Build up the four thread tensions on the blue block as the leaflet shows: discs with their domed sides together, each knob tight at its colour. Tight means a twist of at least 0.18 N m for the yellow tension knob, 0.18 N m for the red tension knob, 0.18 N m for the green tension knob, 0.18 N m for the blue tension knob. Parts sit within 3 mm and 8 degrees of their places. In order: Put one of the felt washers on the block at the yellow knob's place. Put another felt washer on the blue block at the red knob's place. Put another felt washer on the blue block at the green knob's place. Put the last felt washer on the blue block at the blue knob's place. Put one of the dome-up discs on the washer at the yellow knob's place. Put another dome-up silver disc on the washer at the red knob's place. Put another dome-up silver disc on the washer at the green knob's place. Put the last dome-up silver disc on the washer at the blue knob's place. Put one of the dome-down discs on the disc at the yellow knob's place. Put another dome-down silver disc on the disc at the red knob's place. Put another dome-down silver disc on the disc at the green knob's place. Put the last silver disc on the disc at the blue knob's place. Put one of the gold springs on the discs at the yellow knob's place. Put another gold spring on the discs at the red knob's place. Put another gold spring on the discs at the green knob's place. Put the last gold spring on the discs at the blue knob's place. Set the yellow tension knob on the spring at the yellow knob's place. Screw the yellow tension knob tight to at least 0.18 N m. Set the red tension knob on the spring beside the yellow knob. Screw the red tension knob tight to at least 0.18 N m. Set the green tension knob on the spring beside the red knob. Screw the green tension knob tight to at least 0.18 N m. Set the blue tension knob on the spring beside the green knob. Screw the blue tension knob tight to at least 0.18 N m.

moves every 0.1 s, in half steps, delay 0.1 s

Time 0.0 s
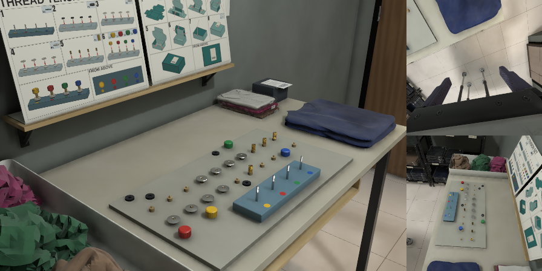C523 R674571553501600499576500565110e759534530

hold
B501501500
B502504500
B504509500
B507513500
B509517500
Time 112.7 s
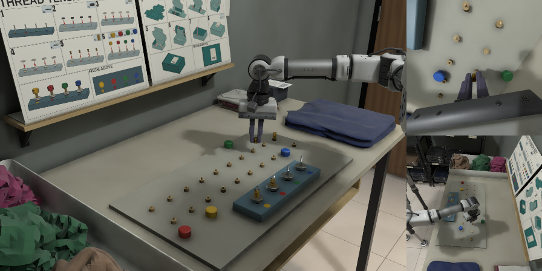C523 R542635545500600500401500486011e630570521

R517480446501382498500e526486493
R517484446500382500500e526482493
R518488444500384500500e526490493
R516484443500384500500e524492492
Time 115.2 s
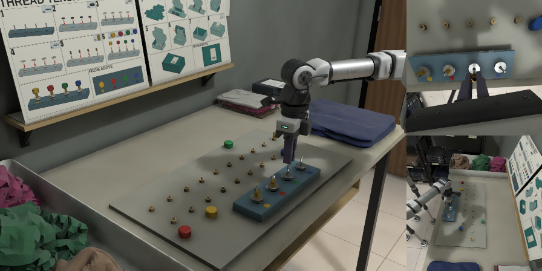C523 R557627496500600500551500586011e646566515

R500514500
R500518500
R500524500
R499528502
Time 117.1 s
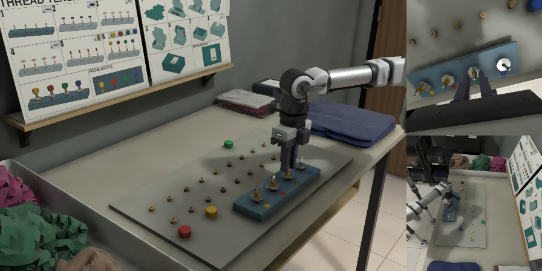C523 R557632496500600500576500565021e646568515

R502458544500614500500
R503468558500614500500
R503480567499614502500
R501490571499614502500
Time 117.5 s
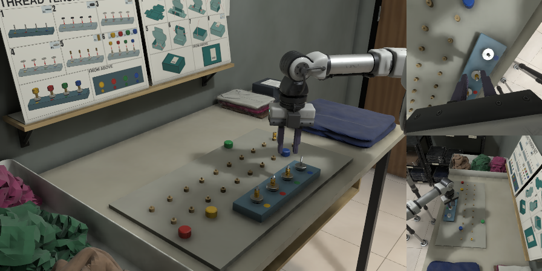C523 R558623507500600500597500476029e648564514

R503496572499614502500
R503500572500614500500e497502501
R503504572500614500500
R503508572500614500500
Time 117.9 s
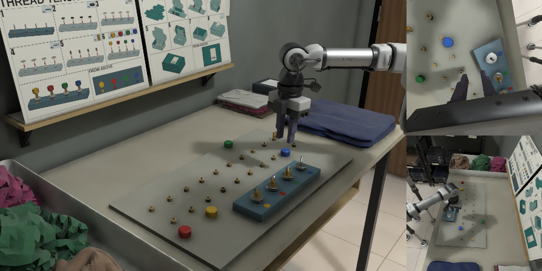C523 R558622522500600500545500411029e648564514

R503510572500612500500
R501512571502612501500
R501514571502614501500
R502514569500614500500
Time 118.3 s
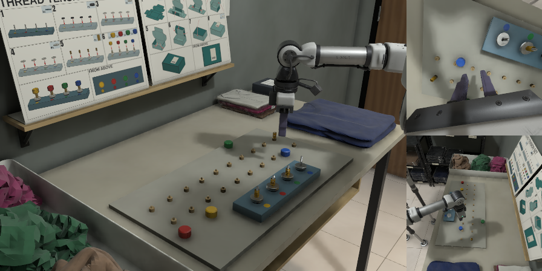C523 R558625538500600500463500407029e646564515

R502516569499614502500e482514509
R502518569502614501500e482518509
R504518570502614501500
R502520569500612500500
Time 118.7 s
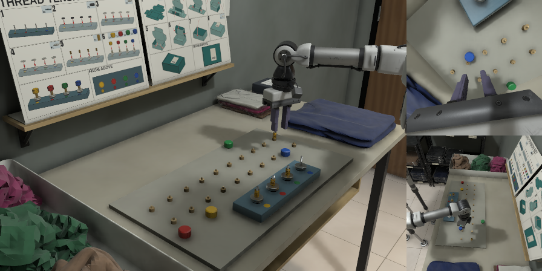C523 R559628551500600500409500457029e643566516

R501520566500612500500
R503520558500614500500
R503518551502614501500
R501516541502614501500
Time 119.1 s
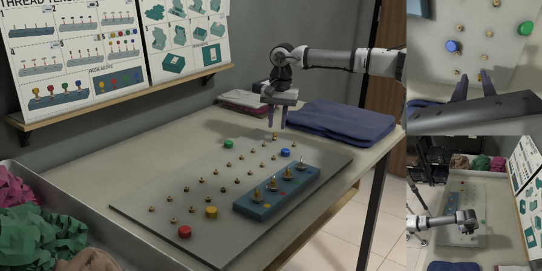C523 R560632565500600499408501540029e637568518

R501514532500608500500
R501510521500580500500
R501508512500548500500
R500504504500522500500
